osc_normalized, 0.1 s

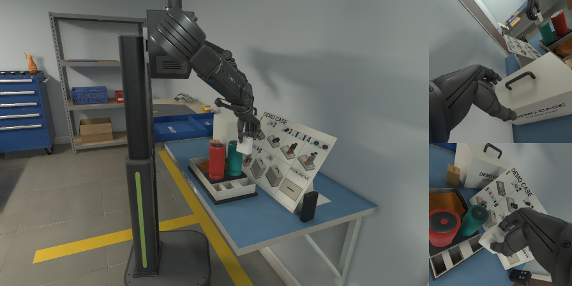R 306 -262 1034, -5 -2 -100, 67 74 -5, 24, tips 13 20 104, 17 57 105, 4 57 105, -10 56 102, -24 52 92. L 384 326 1121, 11 -17 -98, -53 83 -20, 72, tips 13 3 104, 17 -81 105, 3 -81 105, -10 -82 102, -23 -82 89. Base. Camera 104 -1140 1357, 10 93 -36, 99 -10 3

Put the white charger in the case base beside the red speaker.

[-0.058, -0.008, -0.098, 0.001, -0.014, -0.112, 0.77, 0.000, 0.000, 0.000, 0.000, 0.000, 0.000, 0.000, 0.000, 0.000, 0.000, 0.000, 0.000, 0.000, 0.000, 0.000, 0.000, 0.000, 0.000, 0.000, 0.000, 0.000, -0.79, 0.000, 0.000, 0.000, 0.000, 0.000, 0.000, 0.000, 0.000, 0.000, 0.000, 0.000, 0.000, 0.000, 0.000, 0.000, 0.000, 0.000, 0.000]
